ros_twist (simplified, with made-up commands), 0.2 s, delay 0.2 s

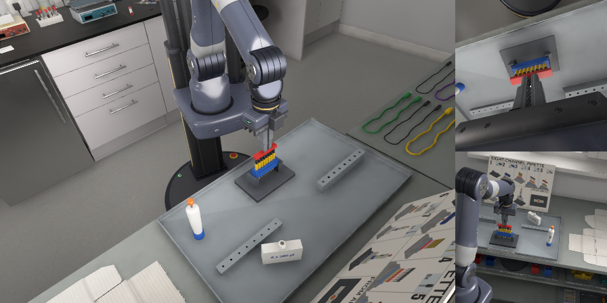R 472 0 138, 0 0 -100, -28 96 0, 4. Base. Camera 990 -292 669, -69 25 -68, 41 91 -8

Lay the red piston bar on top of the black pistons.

twist: {linear: {x: 0.000, y: 0.000, z: -0.024}, angular: {x: 0.00, y: 0.00, z: 0.00}}
gripper: {position: 0.000}
cmd_vel: {linear: {x: 0.000, y: 0.000}, angular: {z: 0.00}}
